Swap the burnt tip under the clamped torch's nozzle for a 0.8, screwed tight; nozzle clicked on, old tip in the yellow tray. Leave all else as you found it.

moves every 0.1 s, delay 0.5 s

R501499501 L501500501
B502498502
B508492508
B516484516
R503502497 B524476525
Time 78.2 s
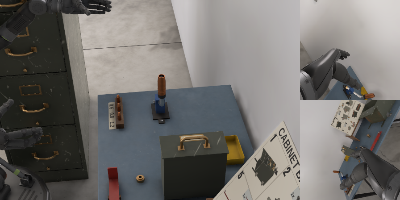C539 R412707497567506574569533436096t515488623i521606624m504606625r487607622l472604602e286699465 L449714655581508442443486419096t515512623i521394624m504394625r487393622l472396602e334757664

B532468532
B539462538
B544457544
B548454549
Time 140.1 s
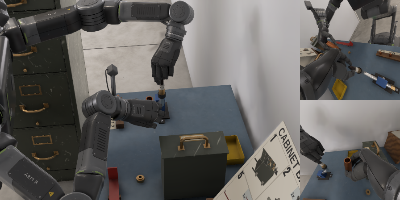C539 R494734534513570571598500482020t515529624i521564626m504564625r488559622l472561610e451726430 L504738577500600499554501584008t514470625i515437626m506457574r490460566l479461559e448698616

L498500501500481500500t501490496i501511495m500500498r500500498l500499498
L499500501500468500500t502486494i503514493m500500497r500500497l501500497
L499499501500455500500m500500497e474499545
L499498501500446499500t502487496i502513495m500500497r500500497l501500497
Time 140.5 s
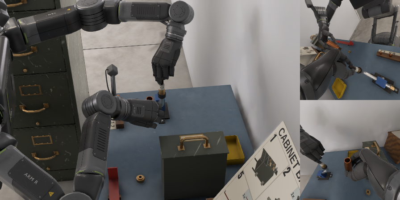C539 R494734534513570571598500482020t515529624i521564626m504564625r488559622l472561610e451726430 L505738577499600500551500586002t515466625i516441626m506457574r490460566l479461559e448698616

L498498501499443499500m500500497r500500497e466484542
L498498500499444499500m500500497l500500498e468474532
L499498500499448500500m500500497r500500497l500500498
L499498500499452500500e482466507
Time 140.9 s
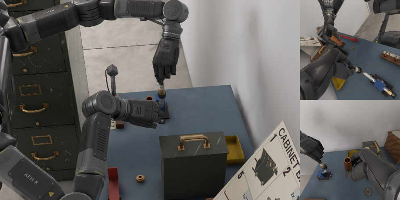C539 R494734533513570571598500482020t515529624i521564626m504564625r488559622l472561610e451726430 L505739577500600501528500596000t514465624i516443626m506456572r490460564l479461558e443697625

L499498500499454499500m500500497r500499497l500499498
L499498500500456499500
L499499500500456500500
L499499500500455500500m500499498r500499499l500499499e507483484
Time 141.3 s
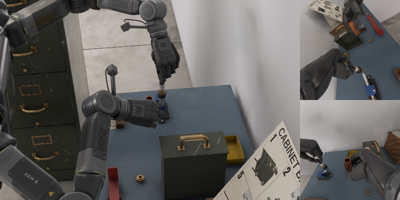C539 R494734534513570571598500482020t515529624i521564626m504564625r488559622l472561610e451726430 L504738577500600501450499587000t514464624i516442625m506456568r490460561l479461555e429689643

L499499500500453500500e513493482
L499499500500449500500
L499499500500443500500m500500499r499499499l500499499
Rt503515496 L499498500500438500500e527486451
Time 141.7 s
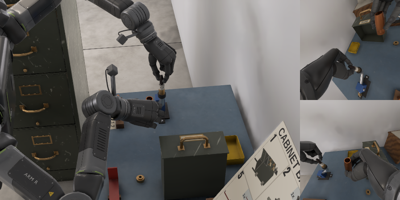C539 R494734534513570571598500482020t515529624i521564626m504564625r488559622l472561610e451726430 L504738577500600500413500550000t515464624i516442625m506456566r490459558l479460552e426679642

L499498500500437500500
L500498500500437500500
L499498500500436500500e526506446
L499498500500436500500e523508445
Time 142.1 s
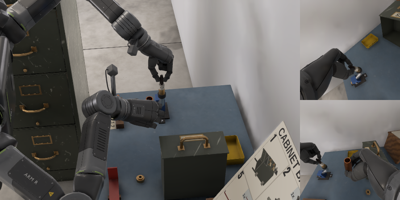C539 R494734534513570571598500482020t515529624i521564626m504564625r488559622l472561610e451727430 L504739577500600500400500491000t515464624i516442625m507455564r490458557l478459552e430674635

L499497500500436500500
L499498500500440500500e519522455
L499498500499445501500
L499498500500460500500
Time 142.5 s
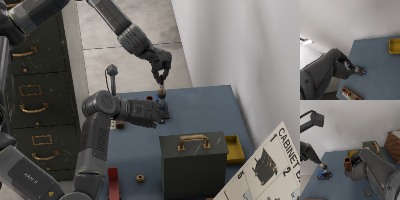C539 R494734533513570571598500482020t516529624i521565626m504564625r488559622l472561610e451726430 L504738577500600499439500421001t515464624i516442625m507455563r490458556l478458551e439671617

L498499501500479500500
L498499501
hold
Rt501515495i499489496
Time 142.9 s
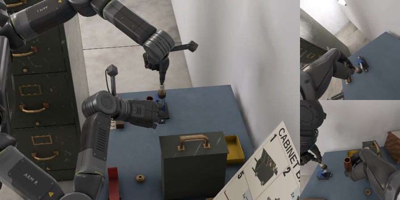C539 R494734533513570571598500482020t516529624i521565626m504564625r488559622l472561610e451726430 L505738577500600500518500402001t515464624i516442625m507455563r490458556l478458551e447676599

L499498501e500497498
L499491500e497492494
L501485499499502499500e497489493
L506491495499507497500e500496494
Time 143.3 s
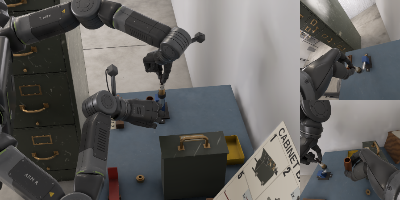C539 R494734533513570571598500482020t516529624i521565626m504564625r488559622l472561610e451726430 L504738577500600500552500414001t515464624i516442625m507455563r490458556l478458551e450681592

L513501492499512495500e502504496
Re500502501 L518512488499516494500e505514498
L522516486498518493500e504517500
L522518485498520492500e505519503
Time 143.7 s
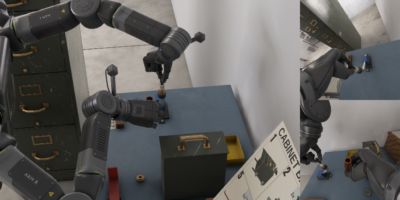C539 R494734534513570571598500482020t516529624i521564625m504564625r488559622l472561610e451726430 L505737577500600500552500414001t515464624i516442625m507455563r490458556l478458551e449680591

L522519486499520492500e505522503
Rt500515496 L522517486499520491500e505523505
L522518486498520492500e505524504
L523518485498520492500e504524503
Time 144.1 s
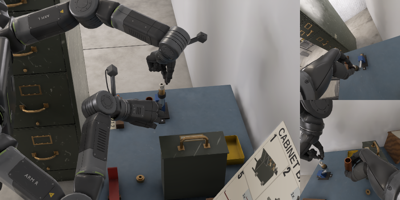C539 R494734533513570571598500482020t516529624i521564625m504563625r488559622l472561610e452727430 L509736574505600499540497408001t515464624i516442625m507455563r490458556l478458551e449680590

L523517486498519492500e503523503
L522518485498519491500
L522518486498520491500
L522518486499520491500
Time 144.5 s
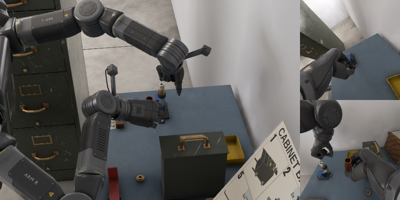C539 R494734533513570571598500482020t516529624i521564625m504564625r488559622l472561610e451727430 L519743568514599494514492401001t515464624i516442625m507455563r490458556l478458551e451688591

L523518486499520492500
L523518486498519492500
L523517486498519492500
L523518486498519492500e499525499
